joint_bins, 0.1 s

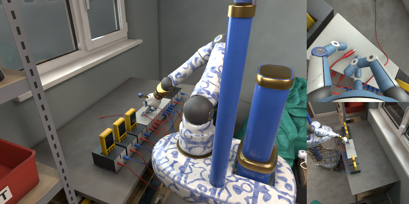R joints 100 54 64 133 60 -17 -43, 444 -241 866, 61 -1 -79, 14 -98 12, 36, tips 0 -38 143, -18 -10 95, -17 10 146. Torso joints 528. Base. Camera -123 696 1501, 42 -78 -47, -89 -46 -4

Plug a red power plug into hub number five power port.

128 128 128 128 128 128 128 52 128 128 128 128 128 128 127 129 128 128 128 128 128
